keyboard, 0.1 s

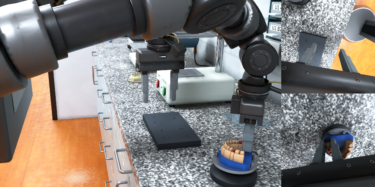R 250 352 676, 1 100 1, -32 1 -95, 16. L 47 266 768, 0 100 0, -98 0 -21, 60. Camera 429, 0 32 95, 100 0 0

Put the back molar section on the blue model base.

R> z15
